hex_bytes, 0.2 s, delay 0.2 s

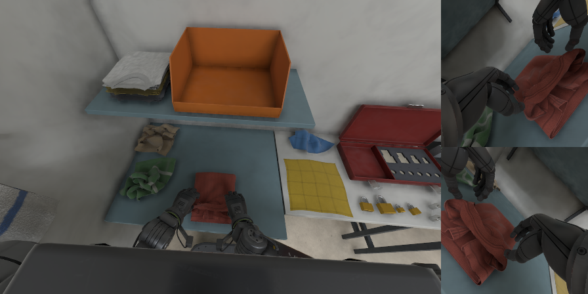R 33 617 174, -7 95 31, -20 -31 93, 26, tips 13 20 104, 18 59 105, 3 58 105, -11 59 102, -23 61 92. L -100 618 185, 11 95 28, -36 30 -88, 26, tips 12 -20 104, 18 -59 105, 3 -59 105, -10 -59 102, -23 -60 92. Base. Head 3 54. Camera 1472, 0 81 58, 100 0 0

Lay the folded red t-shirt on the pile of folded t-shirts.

7FE8177D585A8087C79A37FE7CE8008008328008008328008008368007FF83A8008017F97DD7A78178359A78008318008007DA8008007DB8008007CD8007FF7CF800800800800800800
